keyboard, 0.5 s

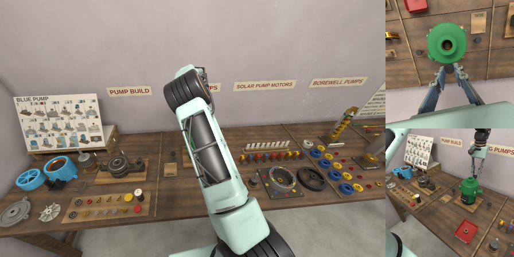R 17 563 676, 0 100 -1, -97 -1 -25, 25. Base. Camera 779, 0 66 75, 100 0 0

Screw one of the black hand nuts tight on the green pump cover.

> e8 z12
